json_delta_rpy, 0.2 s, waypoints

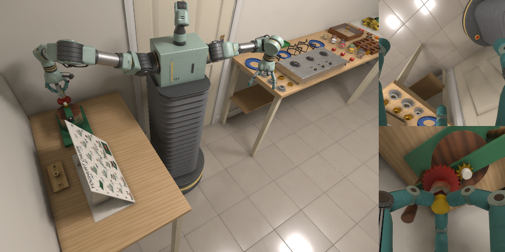R -84 -644 230, 0 0 -100, 59 -81 0, 19, tips 0 -19 132, 15 7 132, -15 8 132. L 241 441 286, 1 0 -100, 0 -100 0, 142, tips 0 82 147, 71 -41 147, -71 -41 147. Base. Camera 1100 -465 1113, -60 32 -73, 40 91 7

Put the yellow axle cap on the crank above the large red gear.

{"right": {"position": {"x": 1.1, "y": -0.2, "z": -2.9}, "rotation": {"roll": 0.5, "pitch": -0.1, "yaw": -0.5}, "grip": 0.03, "thumb": {"thumb_x": 0.0, "thumb_y": 5.5, "thumb_z": -2.7}, "index": {"index_x": -7.5, "index_y": -5.1, "index_z": -5.0}, "middle": {"middle_x": 7.4, "middle_y": -4.0, "middle_z": -4.2}}, "left": {"position": {"x": 0.2, "y": -0.2, "z": 0.0}}, "base": {"forward": 0.0, "left": -0.1, "turn_left": 0.0}}
